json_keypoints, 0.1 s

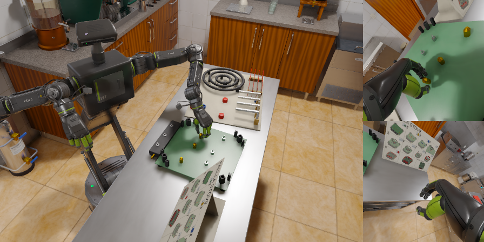R 440 -287 1165, 0 0 -100, 100 0 0, 28, tips 16 25 124, 24 69 125, 7 69 125, -10 41 66, -22 39 60. L 514 276 951, -1 0 -100, -100 0 1, 25, tips 15 -27 124, 24 -67 125, 7 -67 125, -10 -41 66, -21 -39 59. Base. Camera 1245 -494 1948, -57 49 -65, 63 77 3
{"right": {"points": [440.1, -287.5, 1285.4, 415.8, -287.3, 1165.5, 463.9, -287.6, 1165.4], "thumb": [15.8, 25.4, 123.8], "index": [23.6, 68.5, 125.0], "middle": [6.5, 68.5, 125.1], "ring": [-10.0, 40.6, 66.2], "little": [-21.5, 38.9, 59.6]}, "left": {"points": [515.0, 276.6, 1070.7, 491.7, 276.2, 950.8, 536.9, 276.2, 950.5], "thumb": [14.9, -26.8, 123.9], "index": [23.6, -67.2, 125.2], "middle": [6.5, -66.8, 124.9], "ring": [-9.6, -40.7, 66.0], "little": [-21.4, -39.3, 59.4]}, "base": [0.0, 0.0, 0.000]}

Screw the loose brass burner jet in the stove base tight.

{"right": {"points": [440.2, -287.6, 1285.7, 416.0, -287.5, 1165.8, 463.9, -287.7, 1165.7], "thumb": [16.0, 24.9, 123.7], "index": [23.7, 69.0, 125.0], "middle": [6.3, 69.2, 125.1], "ring": [-10.0, 40.7, 66.0], "little": [-21.3, 38.9, 59.7]}, "left": {"points": [516.1, 276.3, 1071.5, 494.9, 266.7, 951.6, 535.5, 286.4, 951.4], "thumb": [14.9, -26.2, 123.9], "index": [23.7, -67.5, 125.3], "ring": [-9.7, -41.0, 65.5], "little": [-20.9, -39.3, 58.7]}}
